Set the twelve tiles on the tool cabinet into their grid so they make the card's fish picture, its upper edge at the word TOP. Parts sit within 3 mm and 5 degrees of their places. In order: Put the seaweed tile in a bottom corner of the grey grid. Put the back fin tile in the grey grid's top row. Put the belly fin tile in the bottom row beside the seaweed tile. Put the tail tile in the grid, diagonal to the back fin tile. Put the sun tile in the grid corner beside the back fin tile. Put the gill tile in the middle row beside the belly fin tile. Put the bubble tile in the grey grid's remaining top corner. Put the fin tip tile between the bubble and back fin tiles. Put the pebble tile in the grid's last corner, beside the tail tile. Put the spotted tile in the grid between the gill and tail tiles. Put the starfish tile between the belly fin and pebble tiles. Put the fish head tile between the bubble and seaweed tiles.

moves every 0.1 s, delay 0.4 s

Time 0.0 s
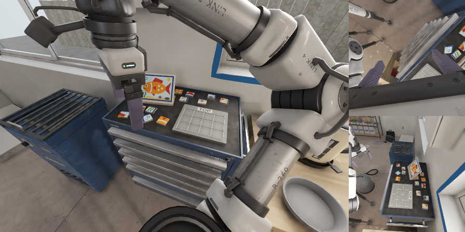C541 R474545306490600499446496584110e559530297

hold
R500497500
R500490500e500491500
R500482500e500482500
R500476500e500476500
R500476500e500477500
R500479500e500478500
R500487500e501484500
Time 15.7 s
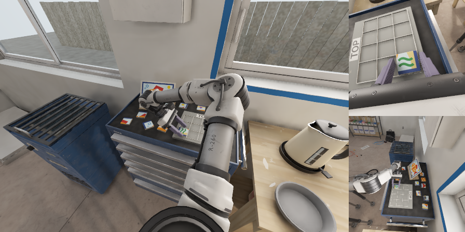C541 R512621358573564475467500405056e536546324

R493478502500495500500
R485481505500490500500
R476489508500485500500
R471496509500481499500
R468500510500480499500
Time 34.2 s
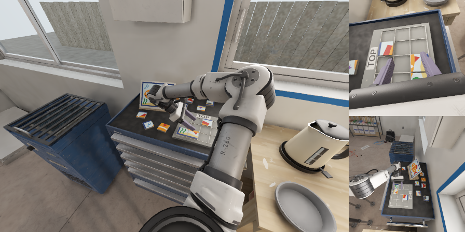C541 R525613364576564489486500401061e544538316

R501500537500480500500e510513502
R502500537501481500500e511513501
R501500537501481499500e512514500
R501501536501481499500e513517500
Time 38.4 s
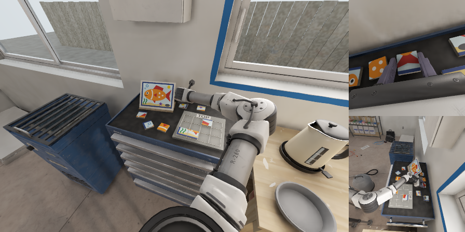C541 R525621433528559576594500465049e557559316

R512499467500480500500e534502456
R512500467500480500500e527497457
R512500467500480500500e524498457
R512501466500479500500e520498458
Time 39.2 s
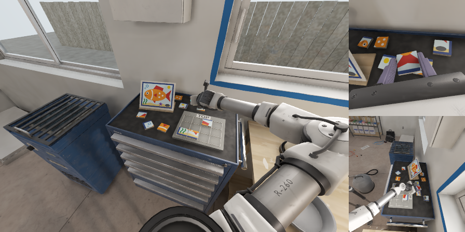C541 R533613411491559580599500511049e580553286

R511501467500480501500
R511500465500479500500
R511500465500479500500
R511500465500479500500
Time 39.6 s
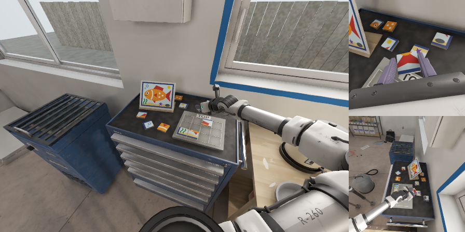C541 R538612397470559575593500537049e587556270

R512501465500479500500
R512501465500479500500
R512501465500479500500
R511503468500479500500
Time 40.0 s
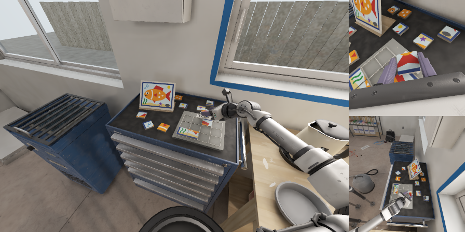C541 R543612384450559564579500561049e592578257

R510505471499480500500
R508510477499482500500
R506515483499485500500
R503514491499490500500
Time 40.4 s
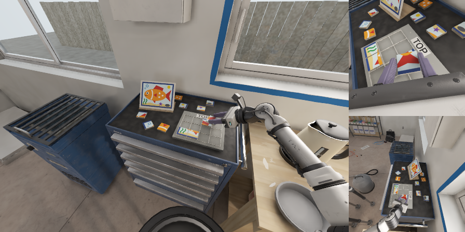C541 R548612370434558548558499581049e592589251

hold
R500502499500499499500
hold
R500500500
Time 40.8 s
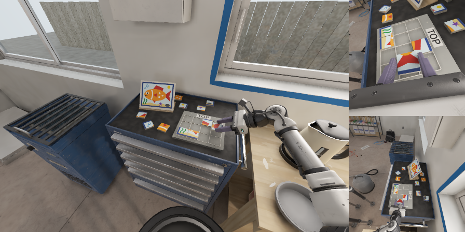C541 R551616359424558528535500594049e592594253

R499503501
R497506500
R497509500
R499509500
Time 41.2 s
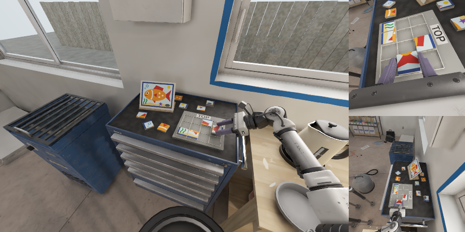C541 R551617359423558527533500595049e592594253

R500507500
R500505500
hold
hold
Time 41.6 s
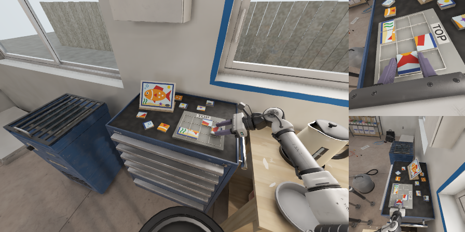C541 R551619359423558527533500594049e591595253

R500501500500500500510
R500501500500500501507
hold
hold
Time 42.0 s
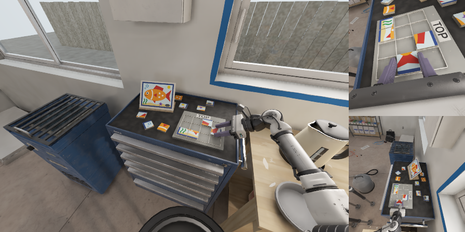C541 R551621359423558527533500594049e591596253

hold
hold
hold
hold
R500491500500500500505
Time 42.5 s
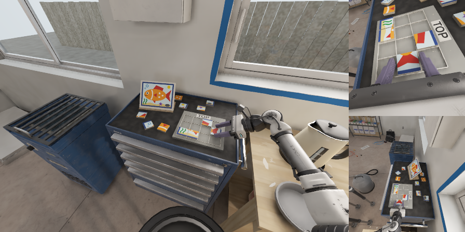C541 R550622359423558527533500594056e591597253

R499482501
R494477509
R487479520
R480487533e498485532
R476495541e495488538
R474499544e491495544
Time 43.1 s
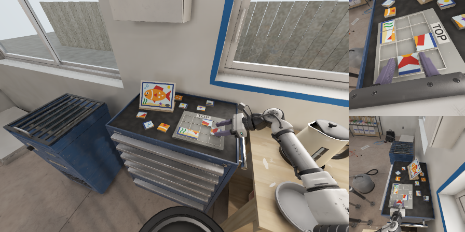C541 R550618359423558527533500594061e591595253

R473500545e488497545
R473500545
R473501545500501499500
R473500545
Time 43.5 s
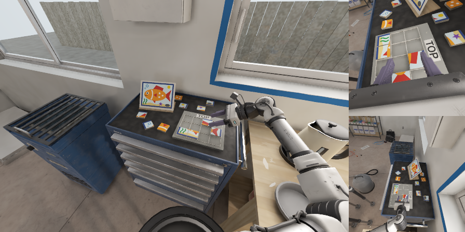C541 R542612373423558526533500595061e590589270

R473500544
R474500544
R474500544
R475503541
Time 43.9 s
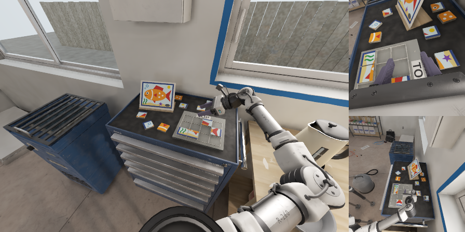C541 R532612389423558526533500594061e585588283

R478507536
R485512527
R490515518
R495511509
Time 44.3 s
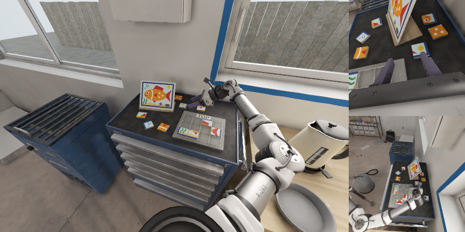C541 R521612407423559526533500594061e574586301

hold
R501500500
hold
hold
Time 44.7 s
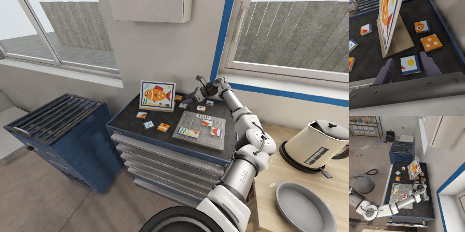C541 R514617419424559527533500594061e564587312

hold
R499509499
R497517498
R498518498
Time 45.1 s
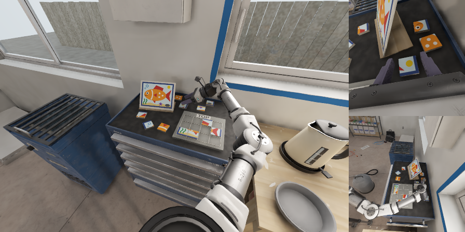C541 R514618420424559527533500594061e564588313

R499512499
R500506499
R500503500500500500460
R500501500500500500460
R499501500500500500460
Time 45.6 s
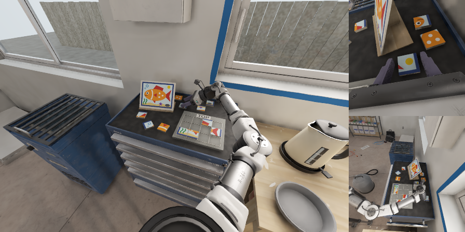C541 R513623419424559527533500594061e564590312

hold
R500500500500500500460
R500500500500500500490
R500500500500500500490
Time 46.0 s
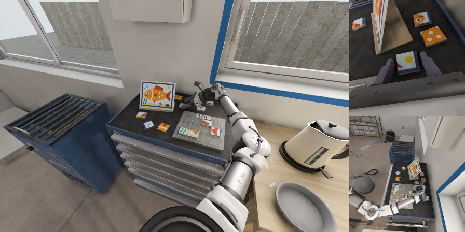C541 R513625419424559527533500594061e564591312

R500500500500500500490
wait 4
R500490500
R502480499
R508473491
R516473481
R527479470
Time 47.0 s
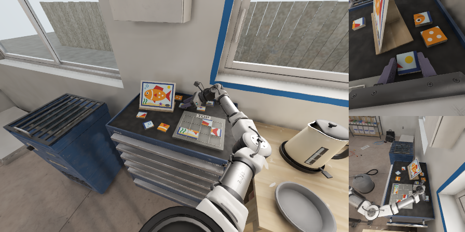C541 R513625419424559527533500594049e564591312

R533488462
R536496459e530501460
R536499459e527500459
R537500459
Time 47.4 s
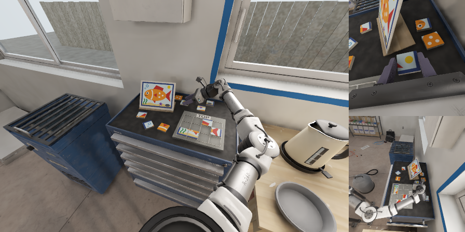C541 R517614414424559527534500594049e571587306

R537501458
R536500459
R535501460
R533503463
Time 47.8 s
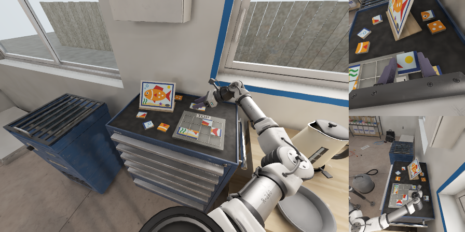C541 R532612397424559528534500594049e582587289

R529506467
R521511475
R514515484
R507511492
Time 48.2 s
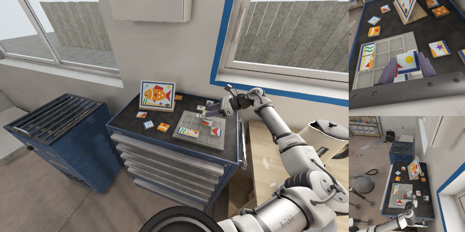C541 R545612383424559527534500594049e588588276

hold
hold
hold
R500504501
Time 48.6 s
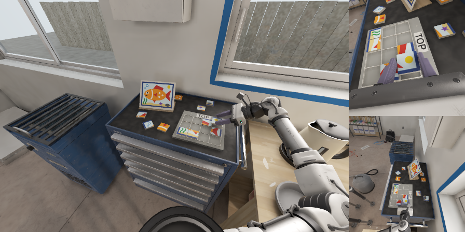C541 R554616372423558527533500594049e590592266

R500507501500499500500
R500507500
R500505500
R501504500
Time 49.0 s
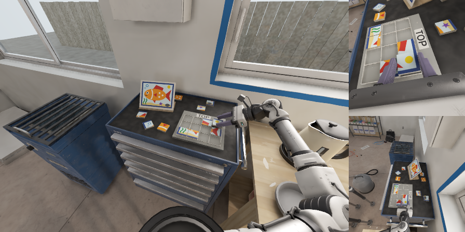C541 R555617371424559527533500594049e590592266

R500503500
hold
R500500500
hold
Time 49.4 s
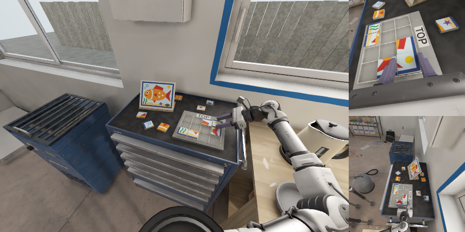C541 R555620372423559526532500595049e590594266

hold
R500500500500500500510
R500500500500500500507
hold
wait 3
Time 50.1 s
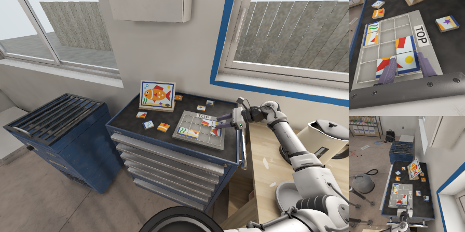C541 R555620372423559526532500595049e590594266

hold
hold
hold
hold
hold
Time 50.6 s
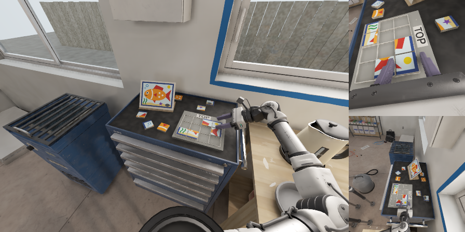C541 R555620372423559526533500595058e590594266

hold
R500491500500500500505
R498483500
R488479500
R476482499500501500500
R463489500500502499500e502491494
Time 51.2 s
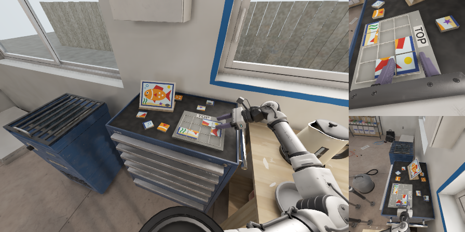C541 R555620371423558526533500595056e590593266

R454496500500502499500
R449500500500502499500
R448501499499502499500
R448500500499502499500
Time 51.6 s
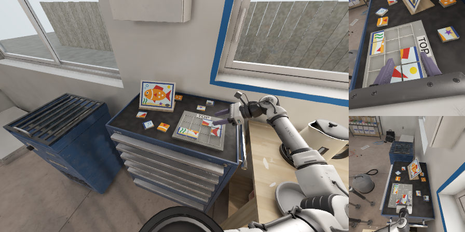C541 R549613371424559527534500594061e590591266

R448499500500502499500
R448500500500502499500
R448500499500502499500
R448500500499502499500
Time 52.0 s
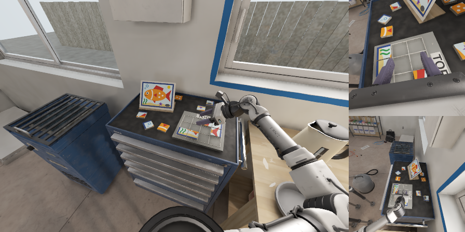C541 R528613371426560529536500593061e591589265

R449501500
R453503500500502499500
R459507500500502499500
R469512500500502499500e493485517
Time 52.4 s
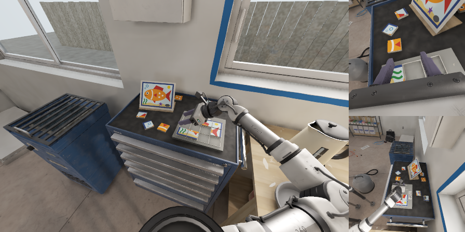C541 R504613371428562531539500592061e589583273

R480515500
R490510500500501500500
R497504500
hold
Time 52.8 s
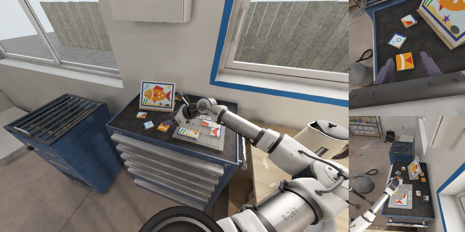C541 R488615371429563532541500591061e587578280

hold
R499508498
R498516496
R498517497
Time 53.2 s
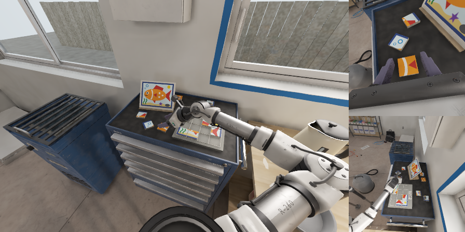C541 R484618371429563533542500591061e585576283

R499511499
R500506500
R500503500499500500460
R500502500499500500460
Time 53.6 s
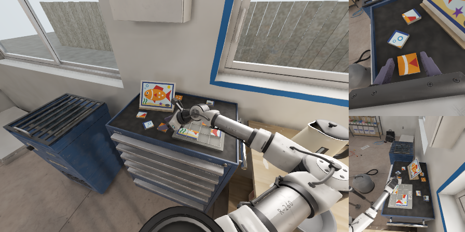C541 R484622370429563533542500591061e586577283

R500501500500500500460
R500501500
hold
hold
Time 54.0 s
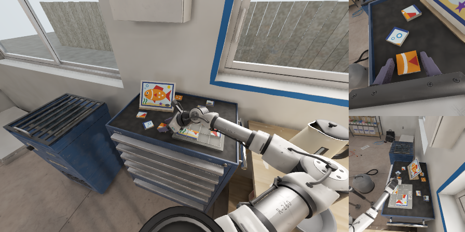C541 R483624370429563533542500591061e585579283

R500500500500500500460
R500500500500500500490
R500500500500500500490
R500500500500500500490
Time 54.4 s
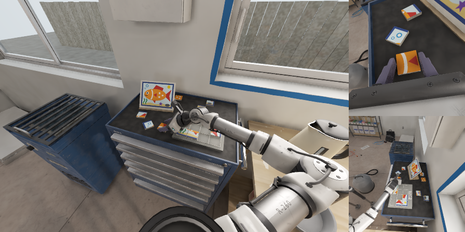C541 R483625370429563533542500591049e585579283

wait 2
R500490500
R501480500
R505473499500505500500
R509473499500510500500
R515480500500515500500
R519489501500518500500
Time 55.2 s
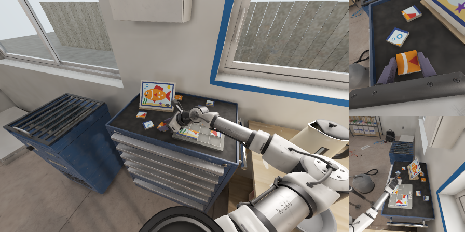C541 R483622370429563533542500591049e585578283

R522497501500520500500
R522499500500520500500e494456482
R522500499500520500500e499479483
R522500499500521500500e507508485
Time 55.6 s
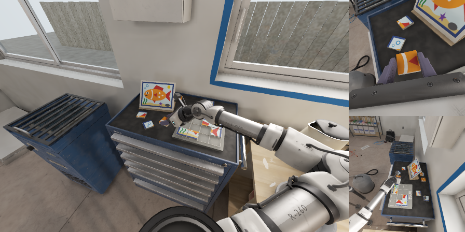C541 R488613370436563543556500583049e586567278

R523501500500521500500e510521487
R524500501500521500500
R523500500500521500500
R523499500500521500500
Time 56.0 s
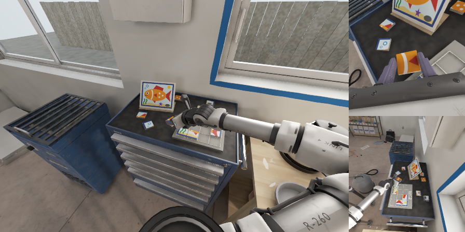C541 R497613369450563560577500564049e585552270

R523499500500521500500
R523500500500520500500
R522500499500520500500
R522500499500520500500
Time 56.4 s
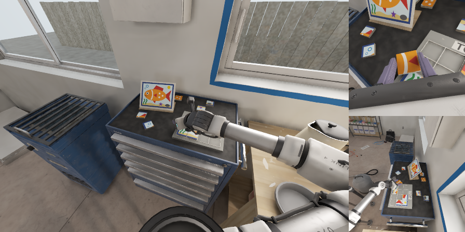C541 R506613369470563571592500539049e589560266

R522500499500521500500
R521501499500520500500e497499510
R520504499500520500500e495492513
R518507499500520500500e494491517
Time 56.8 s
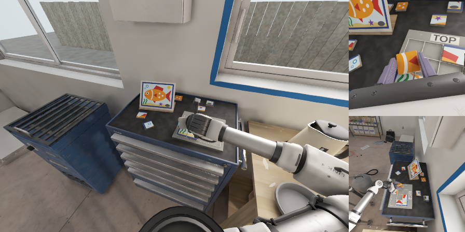C541 R517613369494563577600500508049e590566266

R513511499500518499500
R509515499500514499500
R505512499500508500500
hold
